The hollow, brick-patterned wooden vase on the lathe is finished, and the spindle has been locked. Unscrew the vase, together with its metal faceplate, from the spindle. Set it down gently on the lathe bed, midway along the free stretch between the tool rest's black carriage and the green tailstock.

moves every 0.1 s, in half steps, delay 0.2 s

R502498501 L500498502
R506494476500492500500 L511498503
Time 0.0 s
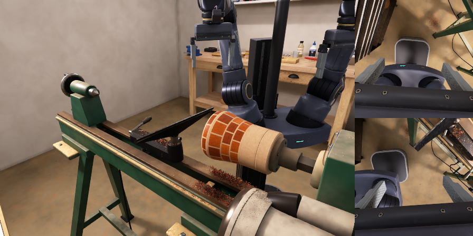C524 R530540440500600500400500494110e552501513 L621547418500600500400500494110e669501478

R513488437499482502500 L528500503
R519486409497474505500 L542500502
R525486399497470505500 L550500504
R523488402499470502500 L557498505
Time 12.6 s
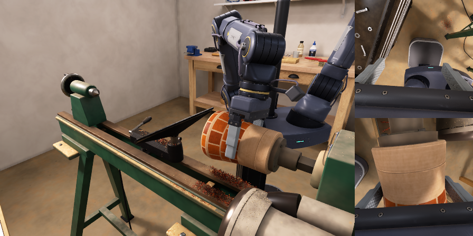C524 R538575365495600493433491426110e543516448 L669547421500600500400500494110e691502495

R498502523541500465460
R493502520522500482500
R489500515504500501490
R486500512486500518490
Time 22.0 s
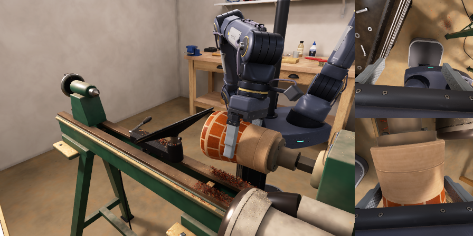C524 R537575365494600493433491426110e544515448 L669547421500600500400500494110e691502495

R497502521545500464460
R493502520526500481500
R488504517506502499490
R485504514486502518490
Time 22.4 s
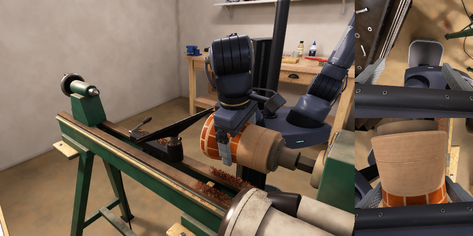C524 R537575368520596520437529428108e541530433 L669547420500600500400500494110e691502495

R482506511469502534490
R477506508454502548500
R475504506445504559500
R472502505441504562500
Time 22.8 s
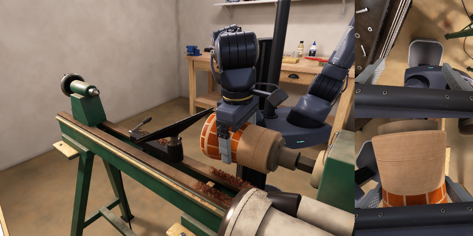C524 R536575367503600499434501425108e543517446 L669547421500600500400500494110e691502495

R474498502437504563500
R474494502435504563500
R478490503439504560500
R481490505444502555500e551480531
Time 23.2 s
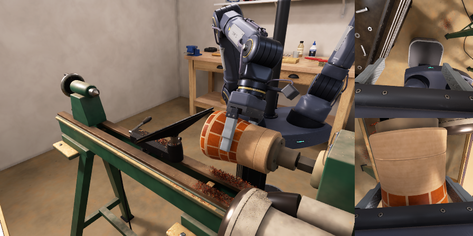C524 R534575365464583458444444438109e547505466 L669547421500600500400500494110e691502495

R483490504446502550500e576486506
R485488506448502550500e583494486
R485488508448502550500e575506463
R488488509448502550500e580518441
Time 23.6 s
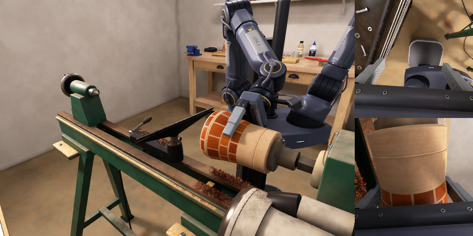C524 R532572364440544433470410468110e559502468 L669547421500600500400500494110e691502495

R488484509444502555500e592540413 L497498503
R490482509437502561500e601568382
R492482510435500561500e593596368
R495482512437500561510e578618367
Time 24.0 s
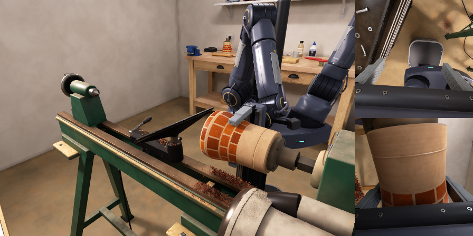C524 R531570364433492426504400506110e576510452 L669547421500600500400500494110e691502495

R497484513444500555500
R500488510455500544500
R508494500474500527500
R516496490492500510500
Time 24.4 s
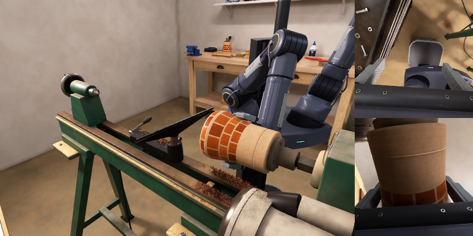C524 R532567365444445438536417542110e587530431 L669547421500600500400500494110e691502495

R517502485514500490500
R513506485533500473500
R506508490553500456500
R503514495564500443500
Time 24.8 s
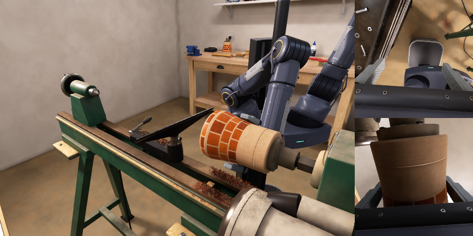C524 R534568362440453435531412535110e587527434 L669547420500600500400500494110e691502495

R502516500569500438500
R504520501569498438500
R506516501562498443500
R509514502557498447500e423476556
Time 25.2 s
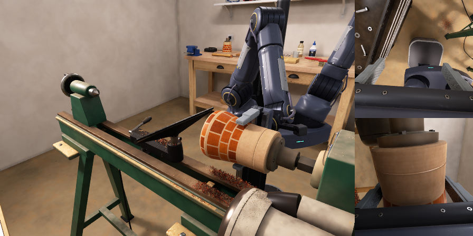C524 R534571361432515428490401489110e571506458 L669547421500600500400500494110e691502495

R507512504552498452500e416494525
R504512507555498449500e410508504
R502510510559498448500e426518483
R506510515561500446500e453526460
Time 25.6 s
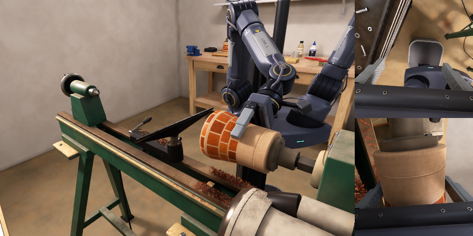C524 R536574362448564444456423453110e554504465 L669547421500600500400500494110e691501495

R509510518568500440500
R508508523569498436500
R504508524567498438500
R500504527562498443460
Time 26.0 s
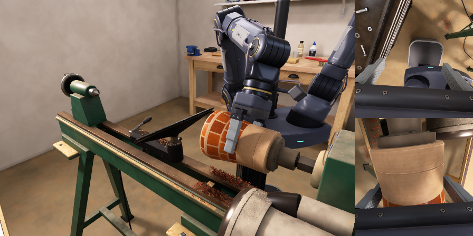C524 R537575364478595476436468430110e547508458 L669547421500600500400500494110e691502495

R500504525556498451460
R497502521541500465460
R492502518522502482460
R488504517506502499490
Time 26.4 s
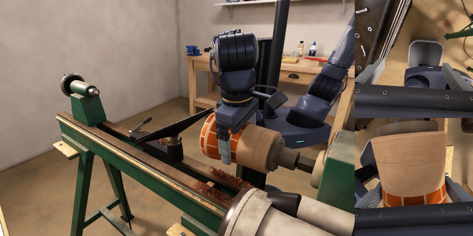C524 R537575368518597518436526427108e541528434 L669547420500600500400500494110e691502495

R483506515488502517490
R482506511469502534490
R477504508452504549500
R472500505443506559500
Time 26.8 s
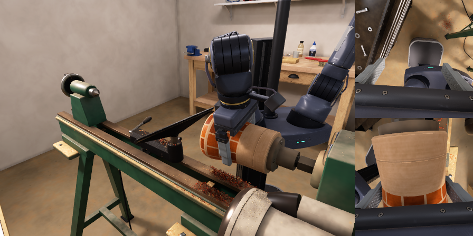C524 R537575368511599509435515425108e541522441 L669547420500600500400500494110e691502495

R470496505439506562500
R472492505437506563500
R472490505439506560500 L499498502
R475488506438506559500e534472553
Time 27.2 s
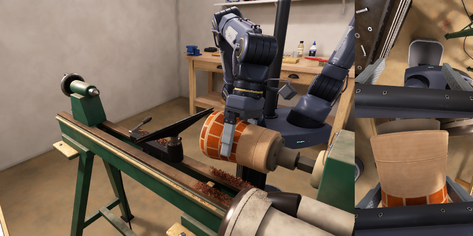C524 R535576366478594473439465429109e544509458 L669547421500600500400500494110e691502495

R478486510443504553500e551478531
R480486511447504550500e570484509
R481486513450504547500e578494489
R481486513448504550500
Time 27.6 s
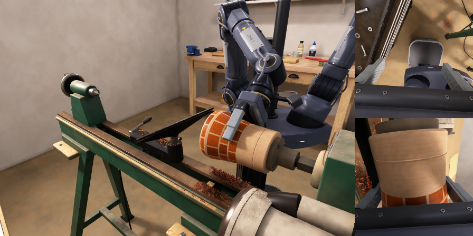C524 R533573364445556438463417459109e555502469 L669547420500600500400500494110e691502495

R483486515450504547500
R483484515443504551500e587538417
R485480516436502559500e602564386
R491480513435500561500
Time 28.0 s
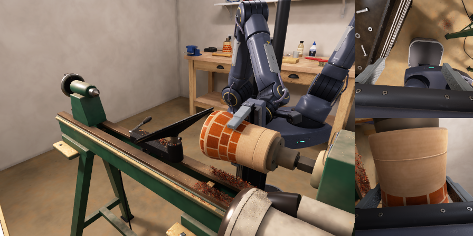C524 R532571364434517427489401488110e566503463 L669547421500600500400500494110e691502495

R490482511435502561510
R493484512444502555500
R493486512456502546500
R492490510473502531500
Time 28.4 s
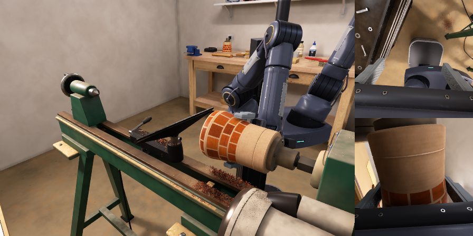C524 R532568365439458433526409532110e584520440 L669547421500600500400500494110e691501495

hold
hold
hold
L497498503
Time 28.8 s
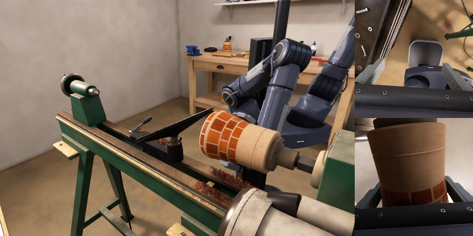C524 R532567366446440440539420546110e588533429 L669547421500600500400500494110e691501495

hold
hold
hold
R493496506
